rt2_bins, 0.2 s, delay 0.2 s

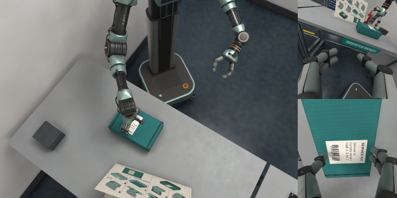R 500 -438 106, 0 -1 -100, 62 -78 0, 105, tips 0 -58 145, 12 65 146, -12 64 146. L 406 137 95, 49 -79 -36, -75 -59 29, 49, tips 0 33 145, 12 -32 147, -12 -32 146. Base. Camera 922 -462 1390, -37 11 -92, 37 93 -3

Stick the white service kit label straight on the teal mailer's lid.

0 127 129 152 99 105 130 51 128 128 128 128 126 128 128 127 128 128 128 128 128 128 128 157 128 128 128 128 128 128 128 128 128 128 128 128
